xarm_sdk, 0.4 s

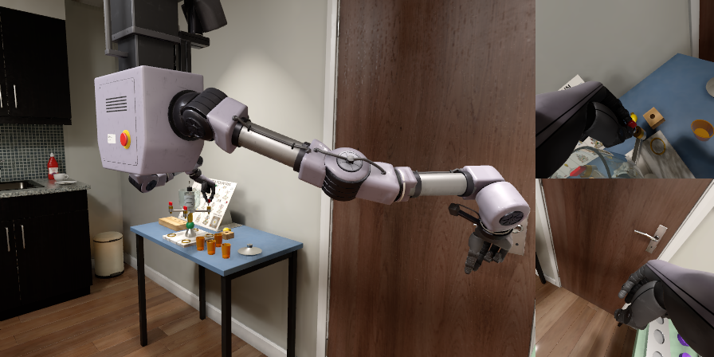R 467 -707 236, 3 26 -96, 100 2 4, 19, tips 14 30 125, 22 64 125, 5 63 125, -11 40 66, -27 38 60. L 590 517 214, 1 -5 -100, -99 11 -1, 2, tips 15 -37 124, 21 -54 126, 5 -53 126, -12 -43 55, -28 -40 51. Base. Camera -465 -887 557, 72 68 -13, 68 -73 1
right.set_servo_cartesian([467.5, -706.6, 236.5, 177.6, -15.3, 91.7])
right.set_gripper_position(166)
right.move_thumb(14.4, 29.8, 124.6)
right.move_index(22.0, 63.9, 125.2)
right.move_middle(5.0, 63.2, 125.4)
right.move_ring(-11.3, 40.2, 66.0)
right.move_little(-27.1, 37.8, 59.7)
left.set_servo_cartesian([589.6, 516.7, 213.6, -179.3, -2.7, -96.2])
left.set_gripper_position(15)
left.move_thumb(14.8, -36.7, 124.0)
left.move_index(21.0, -54.0, 125.6)
left.move_middle(5.0, -52.7, 125.5)
left.move_ring(-11.8, -42.5, 55.3)
left.move_little(-27.7, -40.2, 51.0)
base.move(0.0, 0.0, 0.0)

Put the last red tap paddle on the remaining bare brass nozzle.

right.set_servo_cartesian([467.3, -706.7, 236.5, 177.6, -15.3, 91.7])
right.set_gripper_position(168)
right.move_thumb(14.5, 29.8, 124.6)
right.move_index(22.4, 64.1, 125.1)
right.move_ring(-11.4, 40.1, 65.5)
left.set_servo_cartesian([589.8, 516.6, 202.1, -179.3, -2.8, -96.7])
left.set_gripper_position(0)
left.move_thumb(16.9, -53.4, 117.8)
left.move_index(20.1, -44.7, 122.5)
left.move_middle(5.0, -44.2, 121.3)
left.move_ring(-11.5, -41.7, 55.8)
left.move_little(-27.3, -39.4, 51.4)
